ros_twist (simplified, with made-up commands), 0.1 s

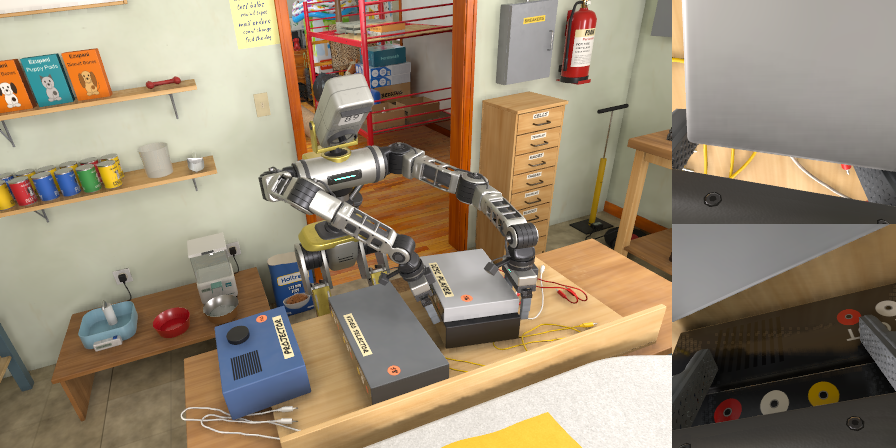R 512 87 81, 8 34 -94, -97 24 0, 110. L 608 298 90, 0 1 -100, -96 28 0, 99. Base. Camera 1416 -402 897, -85 23 -47, 31 95 -10

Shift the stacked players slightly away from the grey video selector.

right_twist: {linear: {x: 0.000, y: 0.000, z: 0.000}, angular: {x: 0.00, y: 0.00, z: 0.00}}
right_gripper: {position: 0.110}
left_twist: {linear: {x: 0.000, y: 0.000, z: 0.000}, angular: {x: 0.00, y: 0.00, z: 0.00}}
left_gripper: {position: 0.099}
cmd_vel: {linear: {x: 0.000, y: 0.000}, angular: {z: 0.00}}
